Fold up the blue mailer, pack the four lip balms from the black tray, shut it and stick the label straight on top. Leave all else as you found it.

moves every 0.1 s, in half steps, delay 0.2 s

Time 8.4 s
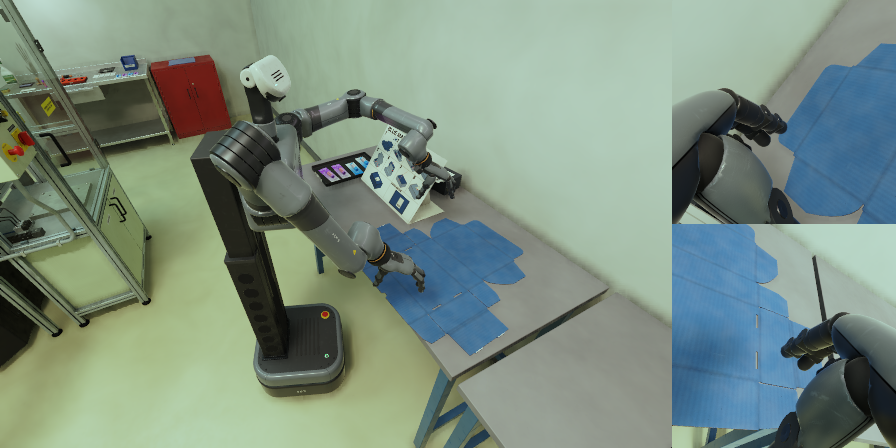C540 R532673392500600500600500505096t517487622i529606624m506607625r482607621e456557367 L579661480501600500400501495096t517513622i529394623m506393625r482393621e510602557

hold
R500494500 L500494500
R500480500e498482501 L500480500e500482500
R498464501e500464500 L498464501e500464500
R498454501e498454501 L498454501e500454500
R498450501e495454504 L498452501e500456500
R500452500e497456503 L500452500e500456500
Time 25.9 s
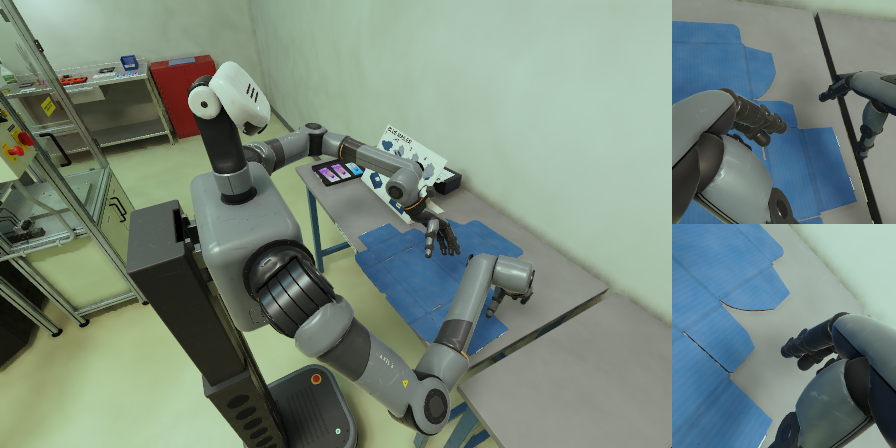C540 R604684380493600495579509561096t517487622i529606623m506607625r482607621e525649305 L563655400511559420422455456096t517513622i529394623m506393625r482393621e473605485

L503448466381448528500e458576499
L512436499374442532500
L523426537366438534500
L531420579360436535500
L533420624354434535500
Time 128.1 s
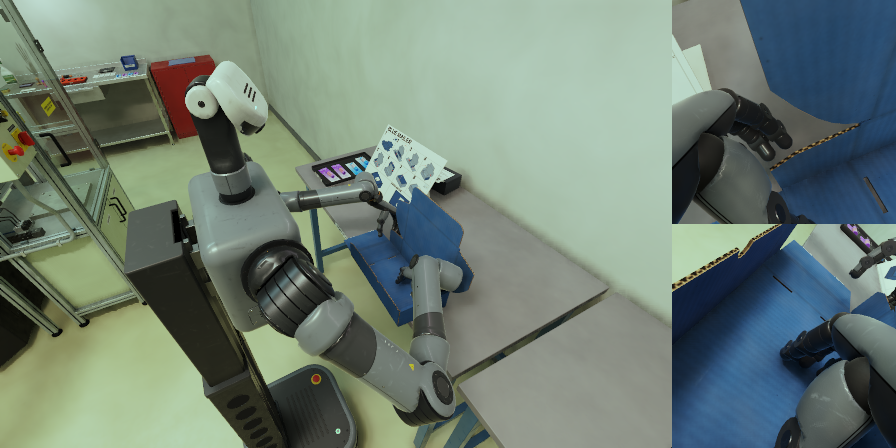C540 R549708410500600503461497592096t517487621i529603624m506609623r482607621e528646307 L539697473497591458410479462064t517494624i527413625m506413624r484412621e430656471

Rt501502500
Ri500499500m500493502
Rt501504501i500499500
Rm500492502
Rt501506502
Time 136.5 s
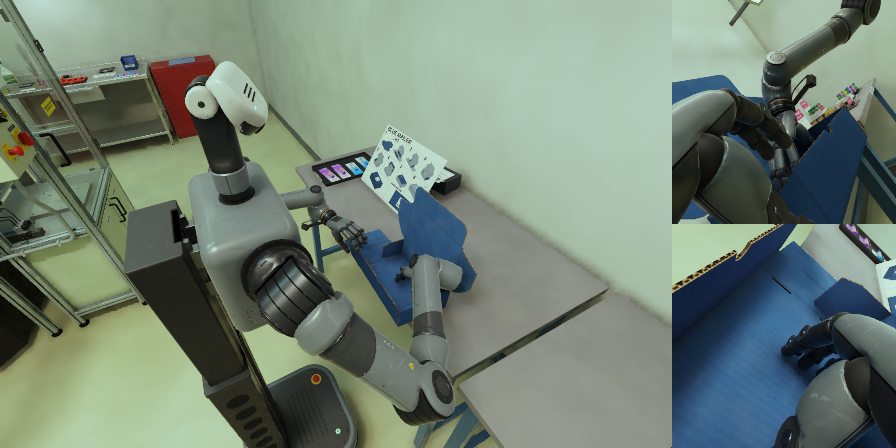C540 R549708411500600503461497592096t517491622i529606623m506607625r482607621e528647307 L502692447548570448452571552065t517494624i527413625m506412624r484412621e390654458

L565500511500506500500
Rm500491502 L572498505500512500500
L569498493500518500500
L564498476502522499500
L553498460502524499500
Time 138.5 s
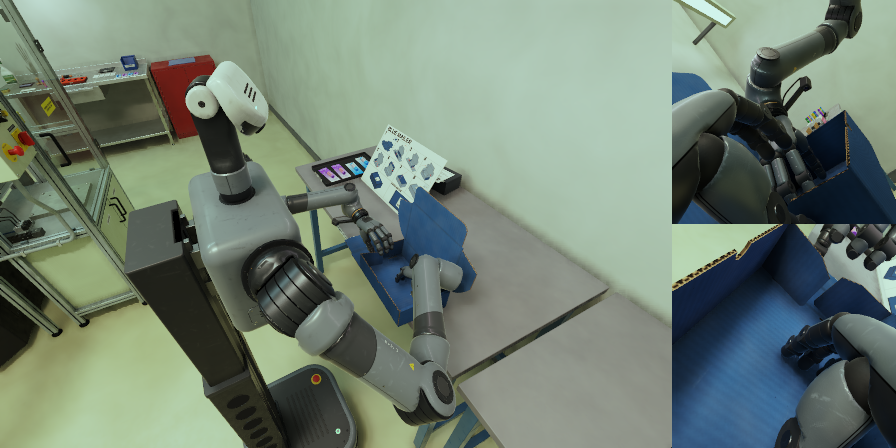C540 R549708410500600503461497592096t517490622i529606623m506607625r482607621e528646307 L523690443536571439464571561064t517493624i527413625m506412624r484412621e419659467

hold
hold
hold
hold
Rm500491501
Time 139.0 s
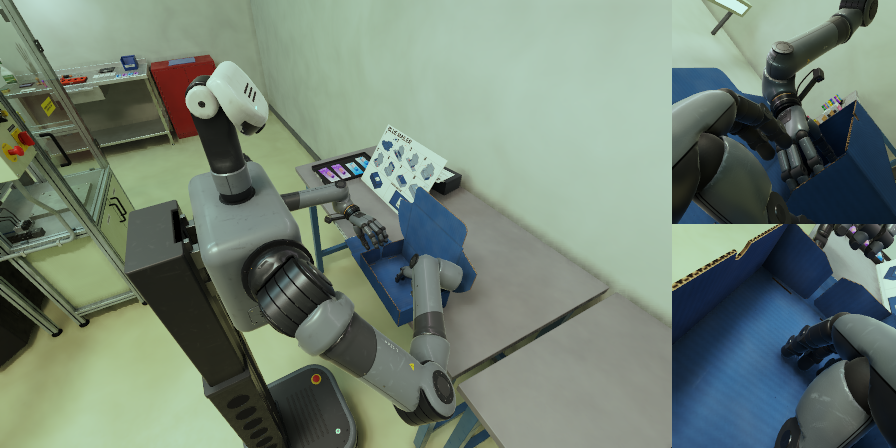C540 R549708410500600503461497592096t518490622i529606623m506607625r482607621e528646307 L520691449540571442460571558065t517494624i527413625m506412624r484412621e412658466

Rt500502500 L504502501
hold
L504502499
Rt500502501m500491502 L504502499
Le500496506
hold
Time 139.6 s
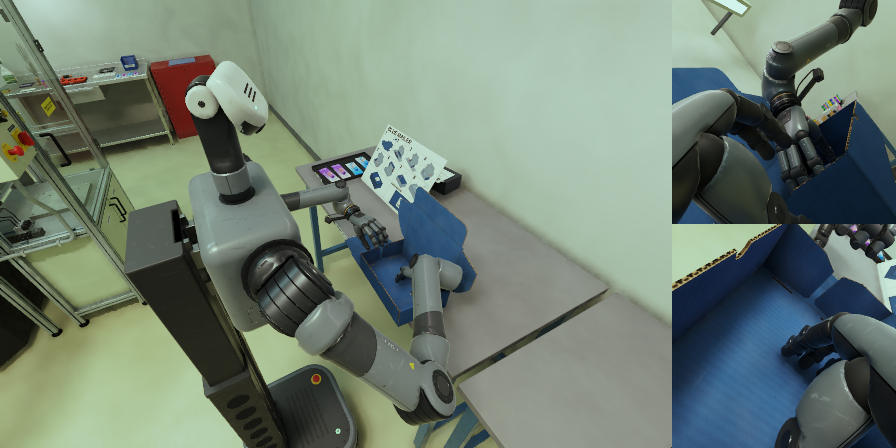C540 R549708410500600503461498592096t518490621i529606623m506607624r482607621e528646307 L520691449540571442460571558065t517494624i527413625m506412624r484412621e412658466

hold
hold
hold
Rm500491503
hold
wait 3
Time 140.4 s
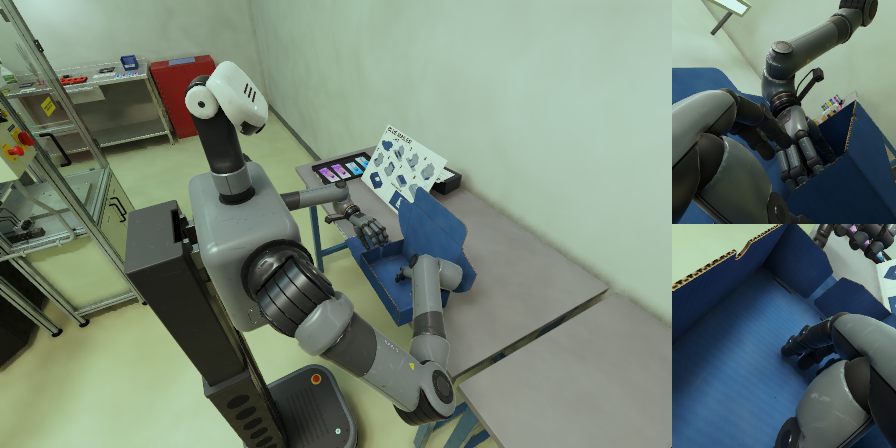C540 R549708410500600503461497592096t517491622i529606623m506607625r482607621e528646307 L520691449540571442460571558065t517494624i527413625m506412624r484412621e412657467

hold
hold
hold
hold
Rm500491502
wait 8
Rm500492501
hold
hold
Rt500502500
hold
hold
Rm500491502
hold
hold
Rm500491503
hold
hold
hold
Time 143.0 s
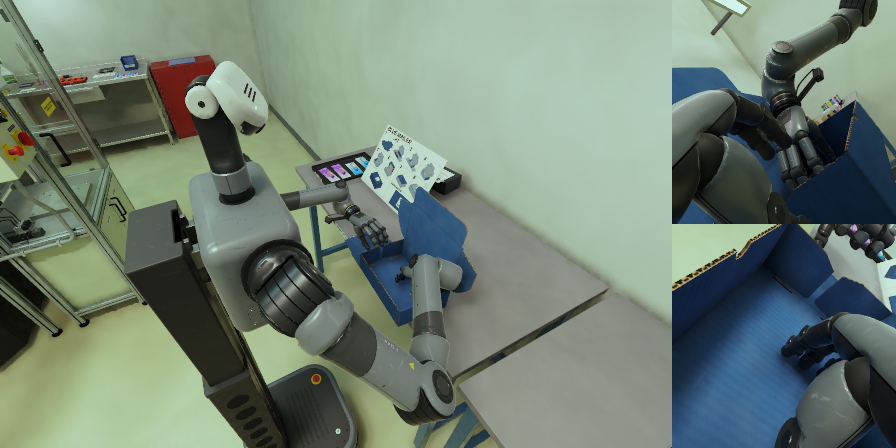C540 R549708410500600503461498592096t517491622i529606623m506607624r482607621e528646307 L520691449540571442460571558065t517494624i527413625m506412624r484412621e412657467

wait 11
Rm500490502
hold
Li500501500m500501500
R500520492494504500500 L482504516497492497500t500498500i500502500r500502500
R490520488494508500500 L446506536491478492500t500490500i500506500m500503500
R486520487494510500500 L424512549487468489500t500499500i500502500m500501500r500502500
R486520487 L419520552486466487500t500492500i500505500m500504500
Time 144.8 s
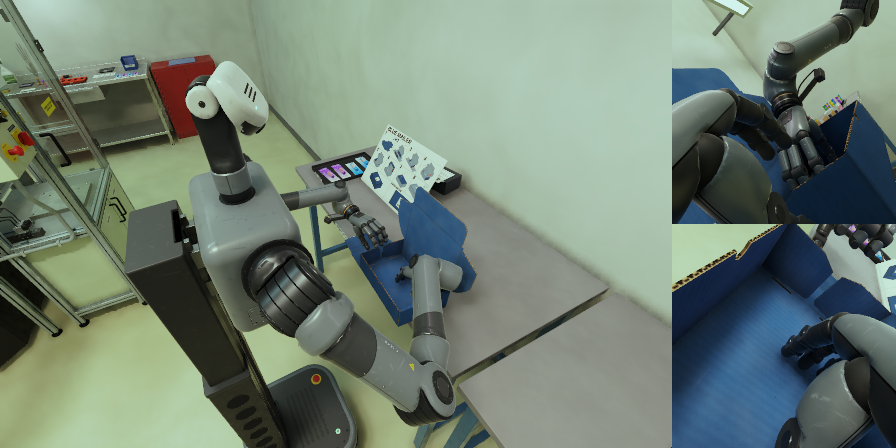C540 R549708410500600503462497592096t517491622i529606623m506607625r482607621e528647307 L519691450542570442459572557064t517494624i527414624m506412624r484413621e410657466

R488520487m500490501 L421528558488466487500t500503500i500498500m500501500
R491520490492502502500 L424534561487468485500
Rt503501500 L442550558490476488500e489508470
Rt503501501m500491502 L465572552494486493500e525512499
Rt503501501 L497562534e541516511
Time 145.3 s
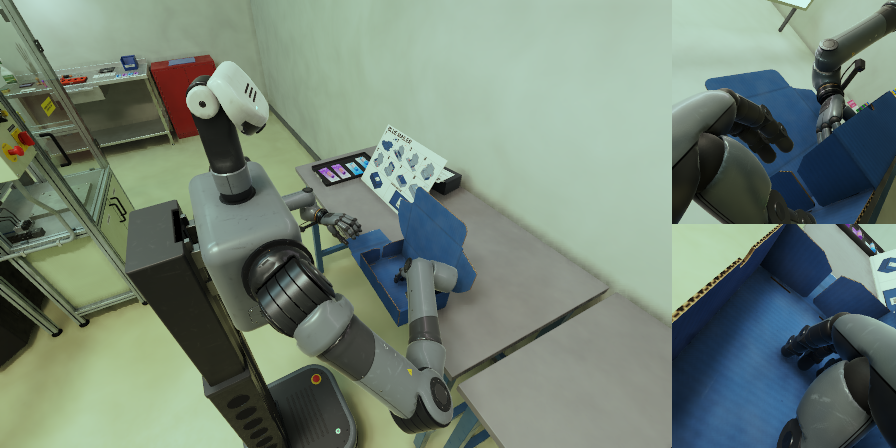C540 R547708410501600503467497594096t515491622i529606623m506606624r482607621e526647304 L498696466567556452455583534057t517489624i527416625m506415624r484415621e392658451

R497518490m500492502 L527532509e534514511
R497518490t503501500 L541510492e525510507
L543502490e522508504
L531502493e518504503
Rm500493502
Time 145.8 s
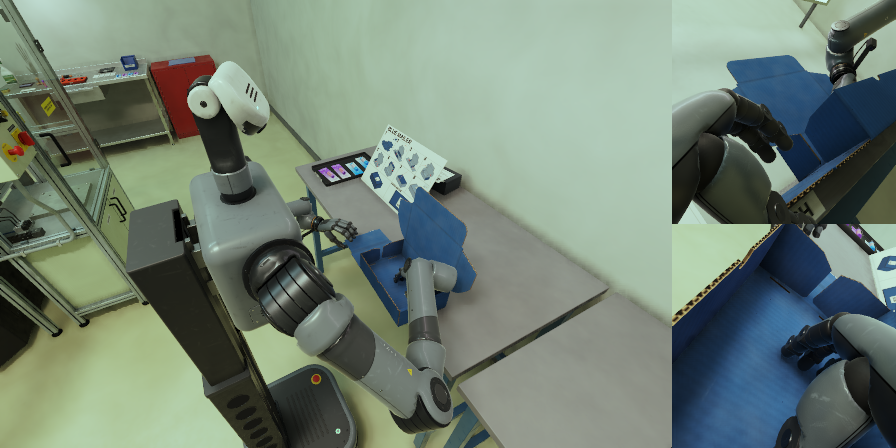C540 R547708410500600503467498594096t517491622i529606623m506606624r482607621e526647304 L499708472572553454456585528059t517491624i527415625m506415624r484415621e399662452

hold
L502500499
hold
hold
L500500500
hold
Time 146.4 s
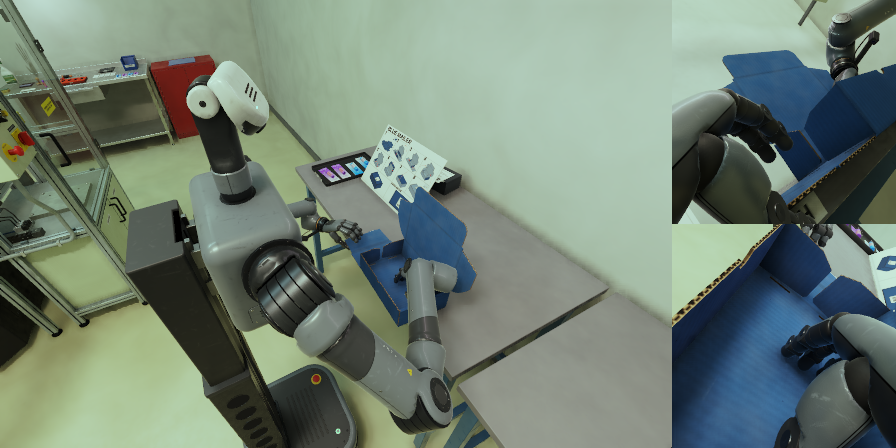C540 R547708409500600503467497594096t518491622i529606623m506607624r482607621e526647304 L503708471571553454455585529059t517491624i527415625m506415624r484415621e402662453

hold
hold
Rt501501500
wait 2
Rm500493503
Rt500501501
hold
Rm500494502
hold
Rm500494501
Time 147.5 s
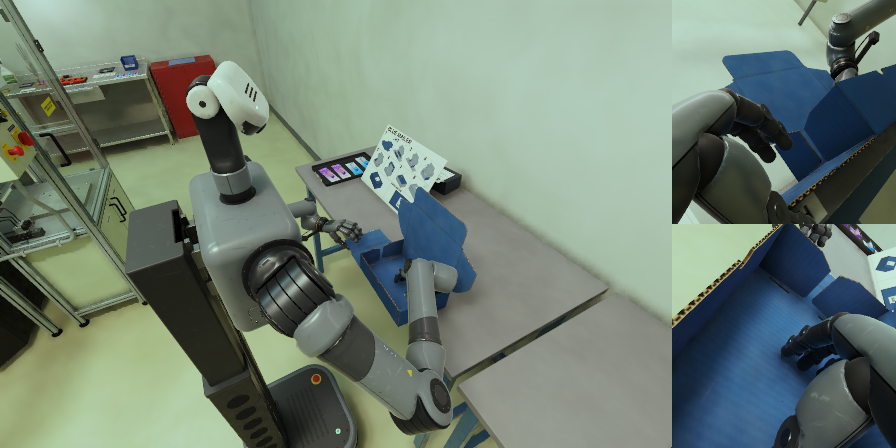C540 R547708409500600503468497595096t518492622i529606623m506606625r482607621e526647304 L502708471571553454455585529059t517491624i527415625m506415624r484415621e401662453

hold
hold
Rm500495501
Rt499500500
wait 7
Rm500496501
hold
hold
L506464500500506500500
L512430499500512500500
Rt499500500 L518420497500516500500
L524424495500520500500
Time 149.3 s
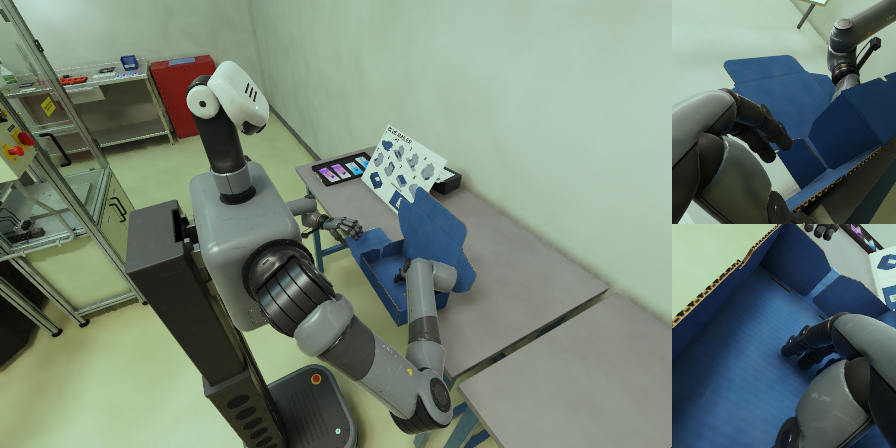C540 R547708409500600502468498595096t518492622i529606623m506607624r482607621e526647304 L503702471570553452456585530060t517492624i527415625m506415624r484415621e401662453

Rm500496502 L534428488501522502500e514484542
L542434480503524503500e523484545
Rt499501500 L546438472503524503500e532488539
L546440466503524503500e536490533
L544446456503522503500t499497499e535492528
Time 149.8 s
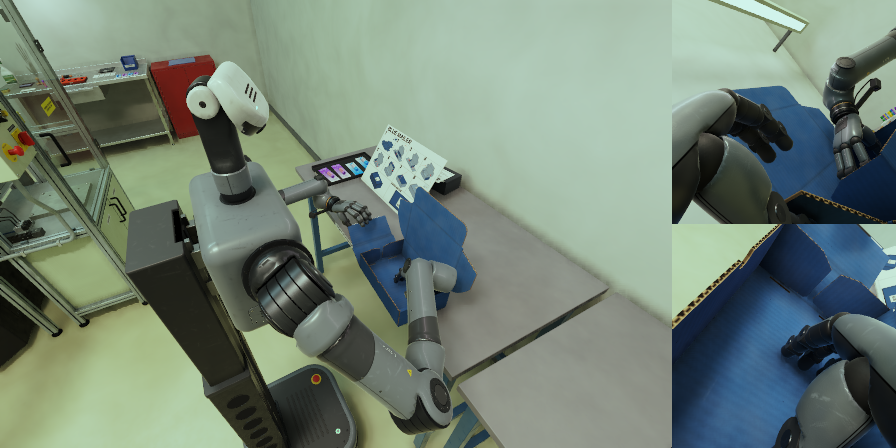C540 R546708409500600503468498595096t517492622i529606623m506607625r482607621e526647304 L511683467558555440462583540061t517493624i527415625m506415624r484415621e402657462

L541456447503520503500e533494522
Rt499500500 L539464441502518501500e534496517
L540470437502518501500
L539480433505518503500t500498500
L538490429507514504500
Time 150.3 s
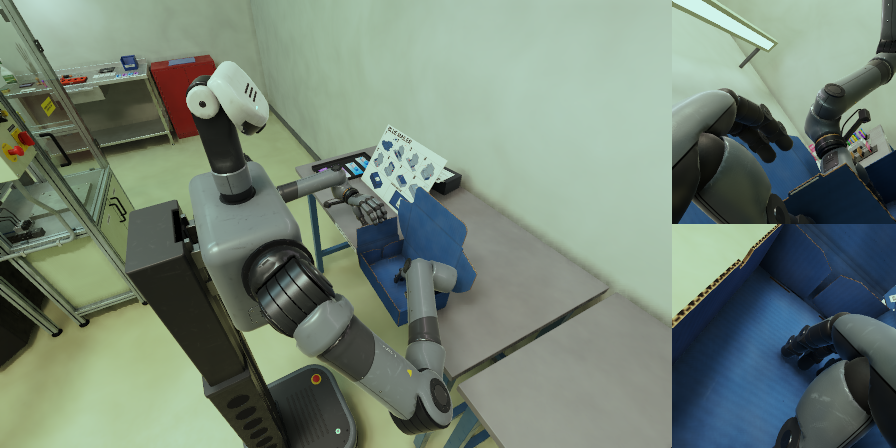C540 R547708409500600503468498595096t517492622i529606623m506607625r482607621e526647304 L521670453544559432468581550060t516492623i527415625m506415624r484415621e412655470

L538506429510508506500
L534524430510502506500t500498501
L528540438510500506500
L520546453509498504500
R498520494 L501514502502492499500e487498499
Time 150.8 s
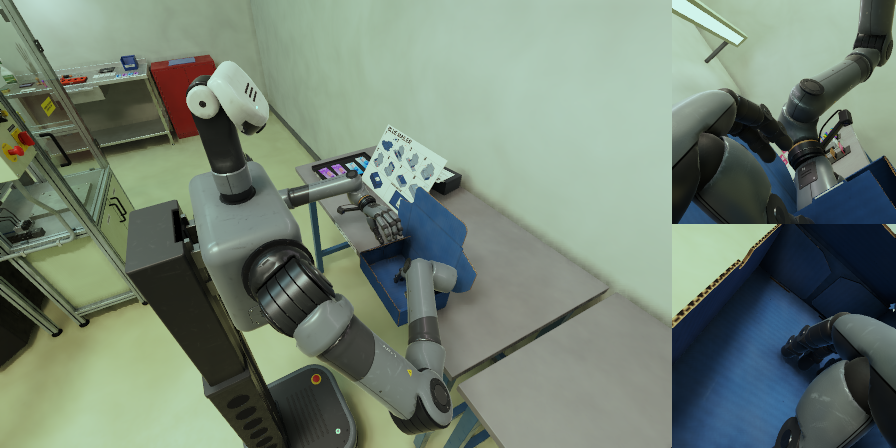C540 R546708409500600503468498595096t517492622i529606623m506607625r482607621e526647304 L530671433534566433469575559061t516492623i527415625m506415624r484415621e422656470

L479478552495488497500t501499500
Rm500496501 L466474578493484496500
Rm500496501 L461488584493482496500t501501500
L459502584493482496500t500502500
L457512583495482495500
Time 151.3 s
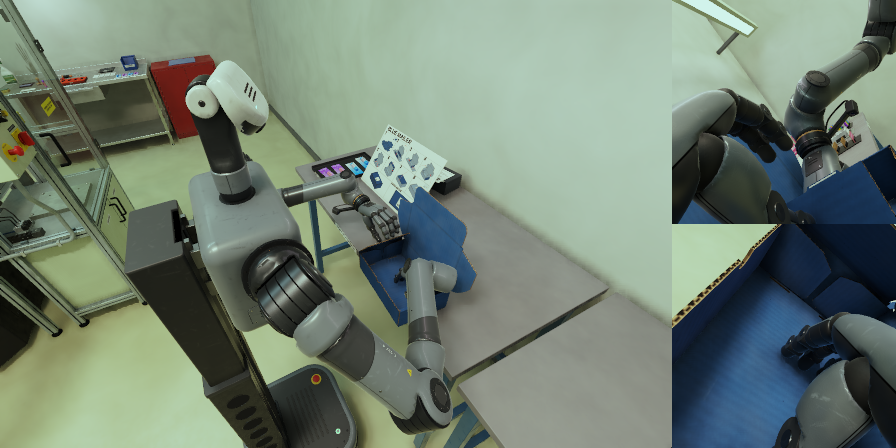C540 R546708409500600503468498595096t517492622i529606623m506607625r482607621e526647304 L527671441541565437464576555057t517489624i527415625m506415624r484415621e417656470

L458522580495484497500t500502500e460494493
L460528580498488501500
L469524582505504505500
L479518581510522507500
L490520574511530509500
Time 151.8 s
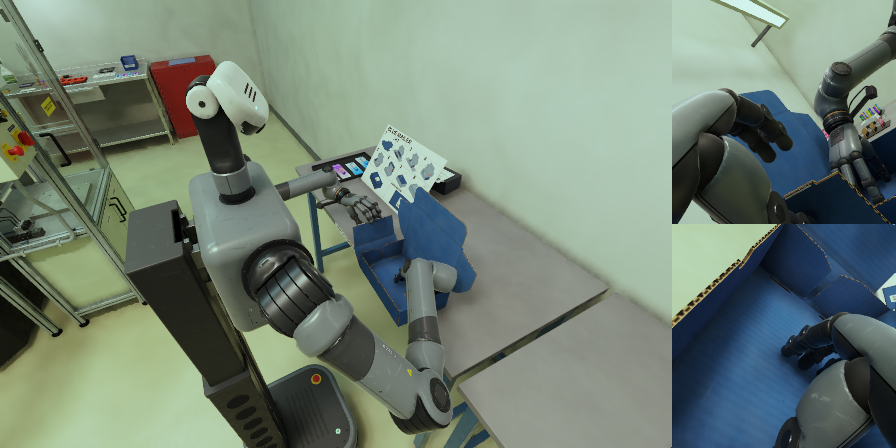C540 R546708409500600503468498595096t517492622i529606623m506607624r482607621e526647304 L515676464551563441459578548059t517491624i527415625m506415624r484415621e405654468

L497528561513530509500
Rm500497502 L508548535515530510500
Rt500501500 L516560514515528510500
Rt500500499 L515540502510518506500
Rt500500499 L508514500
